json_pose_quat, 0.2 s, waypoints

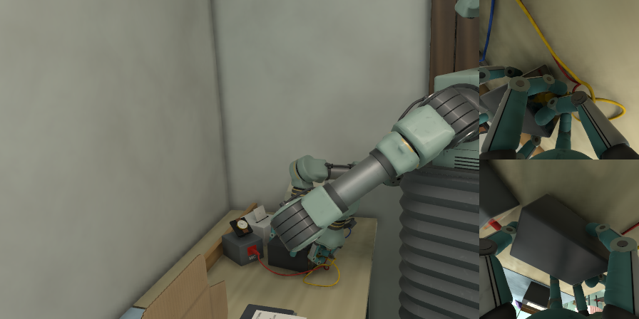R 489 200 57, 3 27 -96, -94 -32 -12, 108, tips 0 -70 145, 51 24 147, -56 20 147. L 409 177 28, 40 -8 -91, -87 -34 -36, 17, tips 0 -24 100, 10 9 126, -9 9 126. Base. Camera -282 1076 625, 73 -65 -24, -68 -73 -8
{"right": {"position": [0.489, 0.200, 0.057], "rotation": [0.119, -0.810, 0.571, 0.064], "gripper": 0.108, "thumb": [0.000, -0.070, 0.145], "index": [0.051, 0.024, 0.147], "middle": [-0.056, 0.020, 0.147]}, "left": {"position": [0.409, 0.177, 0.028], "rotation": [0.086, -0.794, 0.570, -0.193], "gripper": 0.017, "thumb": [0.000, -0.024, 0.100], "index": [0.010, 0.009, 0.126], "middle": [-0.009, 0.009, 0.126]}, "base": [0.000, 0.000, 0.000]}

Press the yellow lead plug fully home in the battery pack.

{"right": {"position": [0.481, 0.196, 0.053], "rotation": [0.122, -0.813, 0.564, 0.070], "gripper": 0.093, "thumb": [0.000, -0.028, 0.143], "index": [0.008, 0.004, 0.135], "middle": [-0.007, 0.005, 0.135]}, "left": {"position": [0.421, 0.182, 0.030], "rotation": [0.089, -0.794, 0.570, -0.191], "gripper": 0.004, "thumb": [0.000, -0.026, 0.095], "index": [0.007, 0.004, 0.127], "middle": [-0.006, 0.003, 0.128]}}
